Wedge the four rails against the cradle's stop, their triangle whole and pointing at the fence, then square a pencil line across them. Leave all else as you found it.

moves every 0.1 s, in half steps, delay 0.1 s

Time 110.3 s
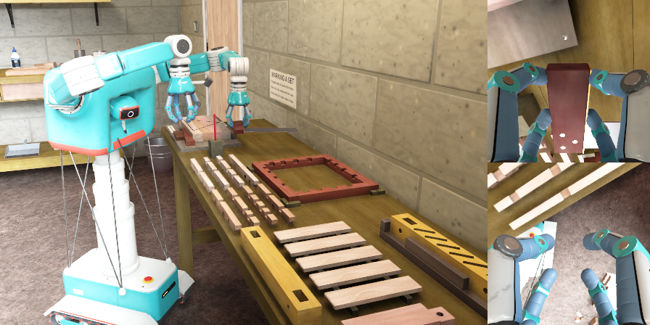C518 R454574604505600496416502446042t500472623i528500623m500528623r473500623e391537570 L494600681498600502569500573050t500532622i533500622m500468622r468500622e474545751

L497496503i459503475m504539478r539503478
Li459503475m504539478r539503478
Li459503475m504539478r539503478
Li459503475m504539478r539503478
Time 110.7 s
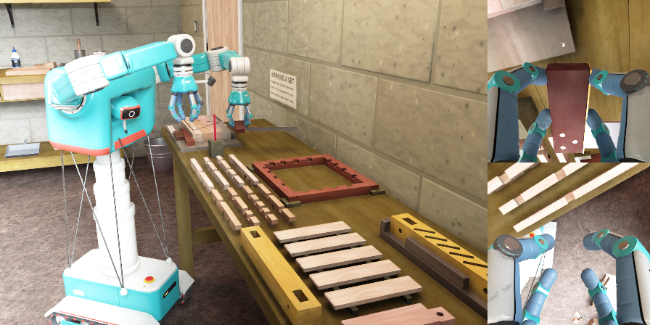C518 R456574606505600496417502444042t500472623i528500623m500528623r473500623e394537570 L494600684498600502567500574050t500532622i533500622m500468622r468500622e474545753

L500496500i459503475m504539478r539503478
Li459503475m504539478r539503478
Li459503475m504539478r539503478
Li459503475m504539478r539503478
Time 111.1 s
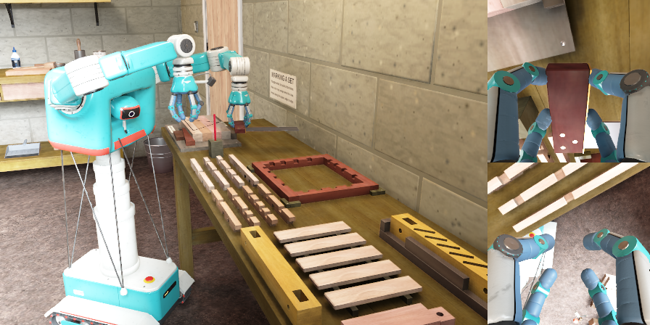C518 R456574606505600496417502444042t500472623i528500623m500528623r473500623e394537570 L495600684498600502567500574050t500532622i533500622m500468622r468500622e474545753

Li459503475m504539478r539503478
L500498500i459503475m504539478r539503478 B500500500
L508506498i459503475m504539478r539503478
L517514494i459503475m504539478r539503478
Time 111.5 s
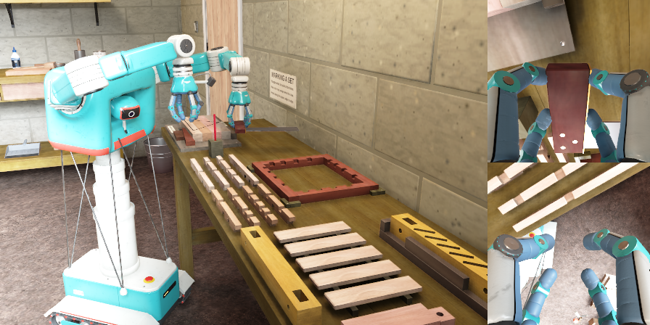C518 R456574606505600496417502444042t500472623i528500623m500528623r473500623e394537570 L495600684498600502567500574050t500532622i533500622m500468622r468500622e474545753

L536530492498500501500i459503475m504539478r539503478
L546542490496502502500i459503475m504539478r539503478
L550552488i459503475m504539478r539503478
L547554487497502499500i459503475m504539478r539503478
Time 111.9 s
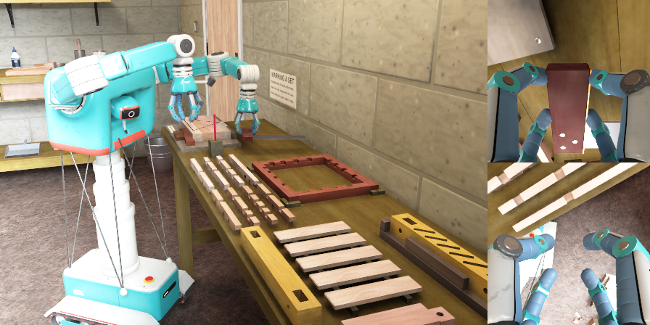C518 R456574606505600496417502444042t500472623i528500623m500528623r473500623e394537570 L502607682496600501567502574050t500532622i533500622m500468622r468500622e474550748

L530552493i459503475m504539478r539503478
L513542499497500499500i459503475m504539478r539503478
L503526501i459503475m504539478r539503478
L500514500i459503475m504539478r539503478
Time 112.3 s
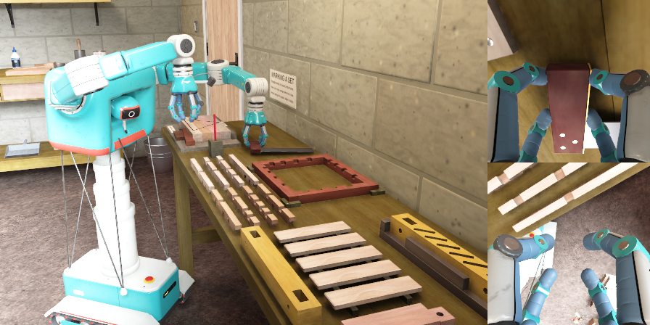C518 R456574606505600496417502444042t500472623i528500623m500528623r473500623e394537570 L509619680496600499568503573050t500532622i533500622m500468622r468500622e474557743

Li459503475m504539478r539503478
Li459503475m504539478r539503478
Li459503475m504539478r539503478
Li459503475m504539478r539503478
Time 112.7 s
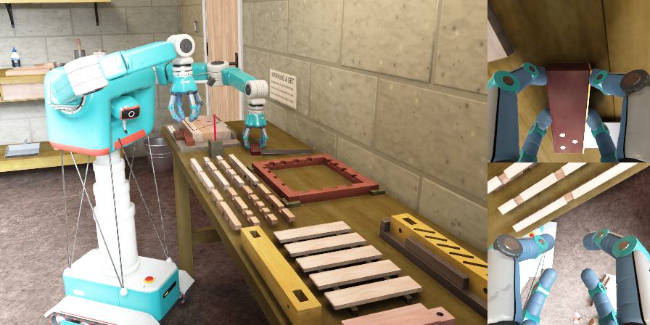C518 R456574606505600496417502444042t500472623i528500623m500528623r473500623e394537570 L509620680496600499568503573050t500532622i533500622m500468622r468500622e474559743

L498500501500500500500t500479492i468502485m502529487r529502487
Lt500494499i490501498m501509498r509501498
Lt500501500i501500500m500499500r499500500
Lt500502500i502500500m500498500r498500500
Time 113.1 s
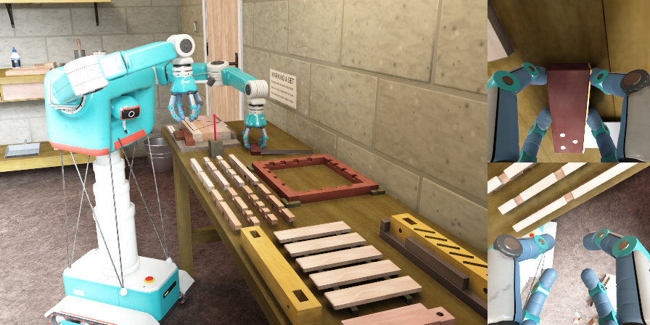C518 R456574606505600496417502444042t500472623i528500623m500528623r473500623e394537570 L509620680496600500568503573053t500533622i534500623m500467623r466500622e473559742

L498502501t500503500i503500500m500497500r498500500
Lt500504500i504500500m500496500r497500500
Lt500508500i508500500m500491500r492500500
Lt500509500i509500500m500491500r491500500
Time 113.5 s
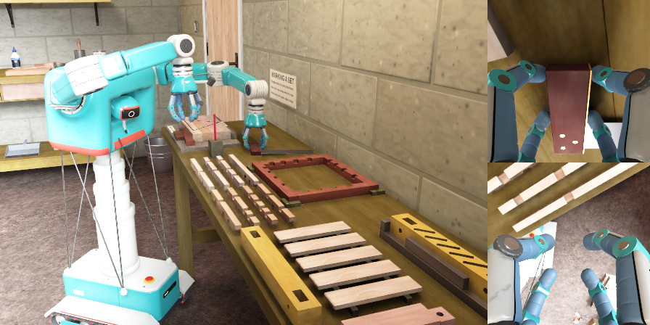C518 R456574606505600496417502444042t500472623i528500623m500528623r473500623e394537570 L509621680496600500568503573058t500536622i536500622m500464623r464500622e473559742

L497496499t500505501i505500501m500495501r494500501
Lt500501501i501500501r498500501
hold
L500498500i499500500m500501500
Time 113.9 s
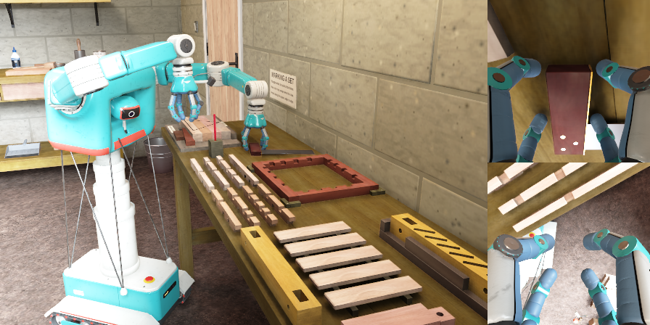C518 R456574606505600496417502444042t500472623i528500623m500528623r473500623e394537570 L509621680496600499568503573073t500543623i544500623m500456623r457500623e473559742

L500496500
L498482501
L496464502
L495440504
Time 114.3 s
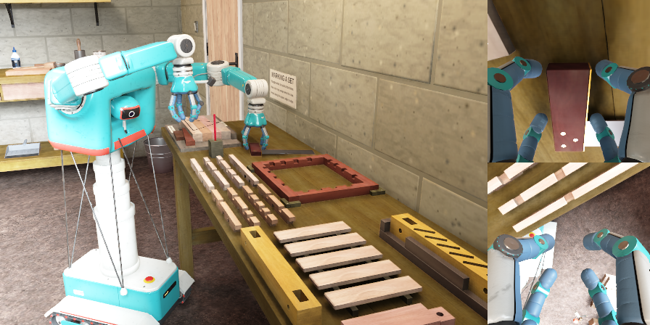C518 R456574606505600496417502444042t500472623i528500623m500528623r473500623e394537570 L509619680496600499568503573072t500543623i543500623m500457623r457500623e473558742

L489422514
L470412536
L451412560501500497500
L440418576500500496500
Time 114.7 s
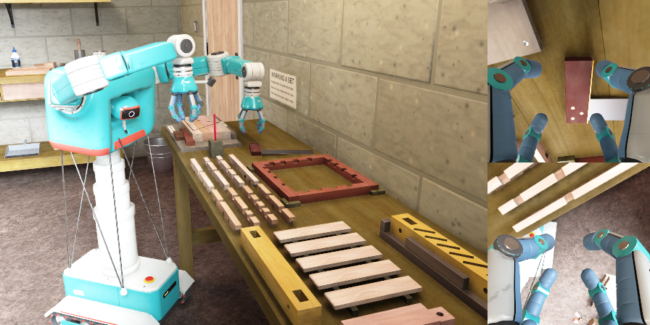C518 R456574606505600496417502444042t500472623i528500623m500528623r473500623e394537570 L506605684496600499568503573072t500543623i543500623m500457623r457500623e474550749

L437428578500500496500
L443442568
L455454556502500499500
L467466539
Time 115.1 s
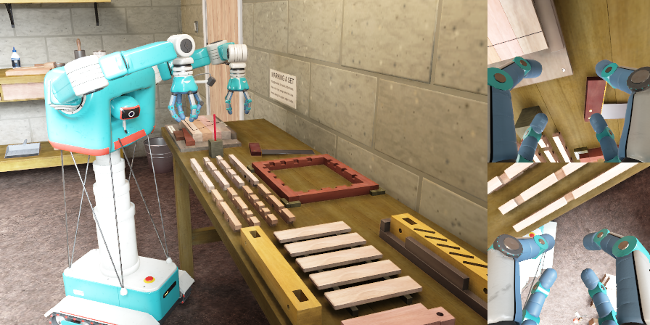C518 R456574606505600496417502444042t500472623i528500623m500528623r473500623e394537570 L493589701500600499568501574072t500543623i543500623m500457623r457500623e473539770

L479476525500500500500
L490488511
hold
L497498499
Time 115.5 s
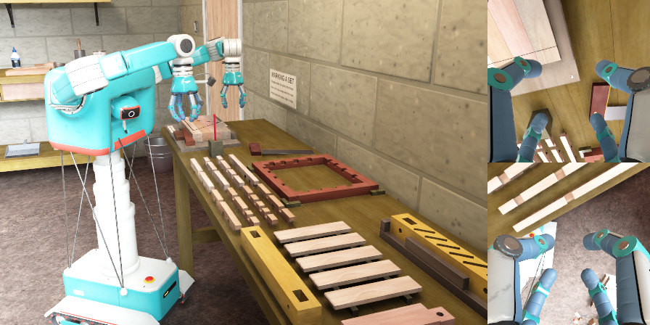C518 R456574606505600496417502444042t500472623i528500623m500528623r473500623e394537570 L489585705500600500568500574072t500543623i543500623m500457623r457500623e472537776

hold
hold
hold
hold
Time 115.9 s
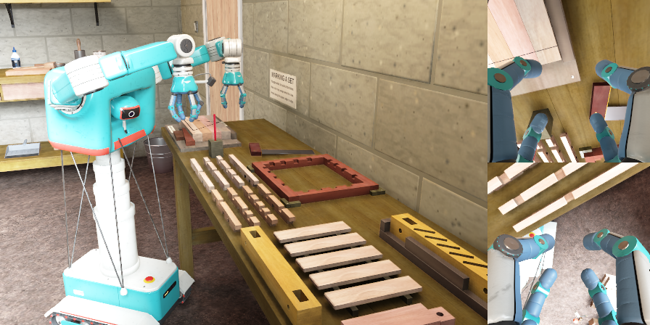C518 R456574606505600496417502444042t500472623i528500623m500528623r473500623e394537570 L489585705500600500568500574072t500543623i543500623m500457623r457500623e472537776

hold
hold
hold
hold
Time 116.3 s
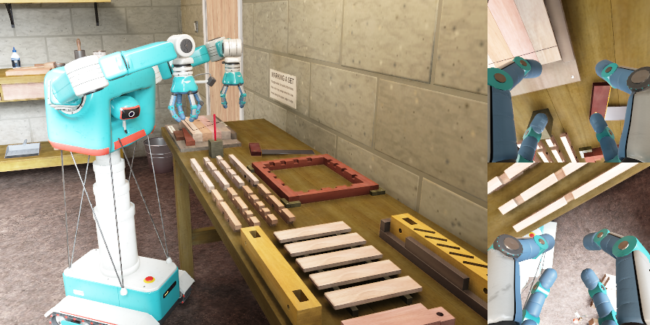C518 R456574606505600496417502444042t500472623i528500623m500528623r473500623e394537570 L489585705500600500568500574072t500543623i543500623m500457623r457500623e472537776

hold
hold
hold
hold
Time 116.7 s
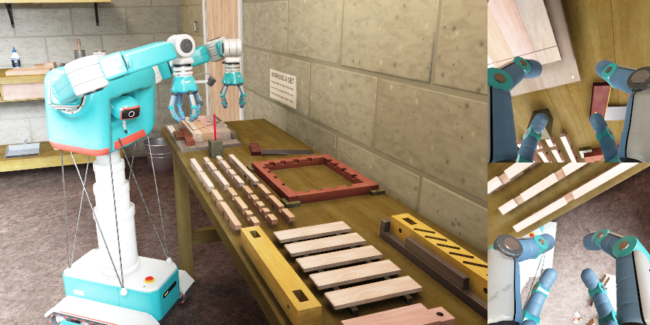C518 R456574606505600496417502444042t500472623i528500623m500528623r473500623e394537570 L489585705500600500568500574072t500543623i543500623m500457623r457500623e472537776

hold
hold
hold
hold
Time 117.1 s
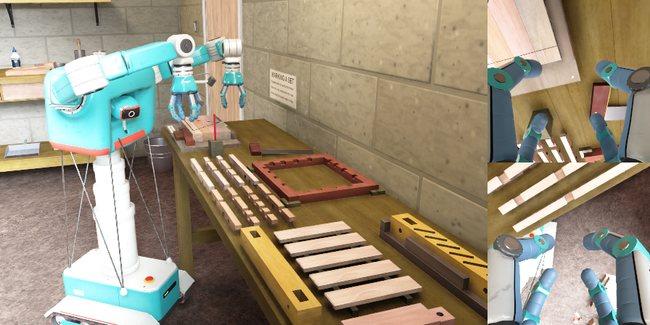C518 R456574606505600496417502444042t500472623i528500623m500528623r473500623e394537570 L489585705500600500568500574072t500543623i543500623m500457623r457500623e472537776

done
